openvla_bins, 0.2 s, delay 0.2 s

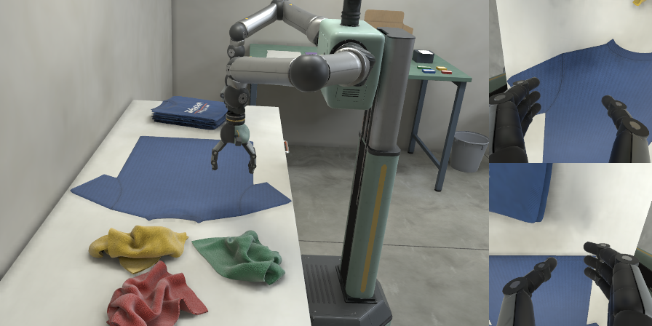R -44 -258 2212, -4 91 42, 100 1 8, 42, tips 0 -31 145, 23 29 147, 0 29 147, -23 29 147. L -35 8 1616, -5 91 40, -100 -2 -8, 98, tips 0 60 146, 23 -56 147, 0 -56 147, -23 -56 147. Base. Camera 1625, 5 -91 -41

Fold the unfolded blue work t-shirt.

134 135 123 128 118 123 75 128 125 129 128 129 129 128 129 129 128 129 129 139 129 137 129 121 125 148 128 124 127 128 133 128 128 133 128 128 133 128 128 128 128
